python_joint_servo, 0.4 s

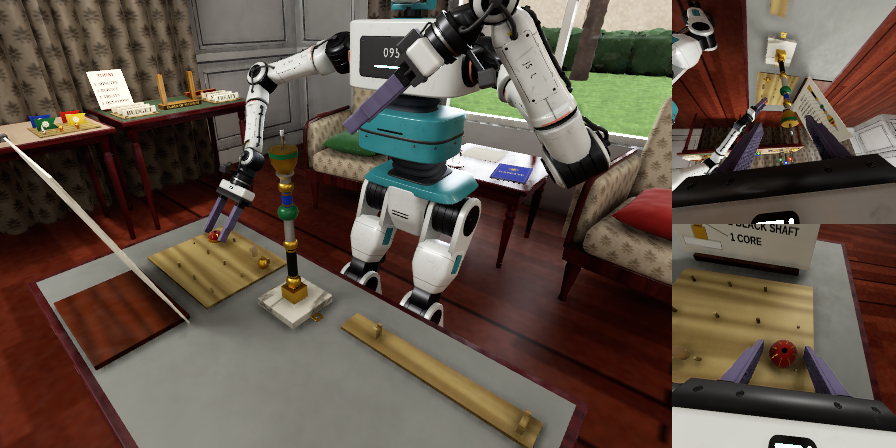R joints 48 70 -99 99 -1 -29 -86, 475 -402 20, 64 -1 -77, -1 -100 0, 74. L joints 52 44 -14 116 95 -98 -13, 443 150 451, 25 -68 -69, 94 34 0, 80. Torso joints 362. Camera 966 573 604, -64 -60 -48, -68 73 -1
right.servo_j([0.837, 1.222, -1.725, 1.725, -0.013, -0.509, -1.497])
right.gripper.move(0.074)
left.servo_j([0.916, 0.762, -0.246, 2.022, 1.661, -1.709, -0.222])
left.gripper.move(0.080)
torso.move(0.362)

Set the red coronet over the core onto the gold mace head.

right.servo_j([0.834, 1.217, -1.724, 1.720, -0.017, -0.509, -1.494])
right.gripper.move(0.034)
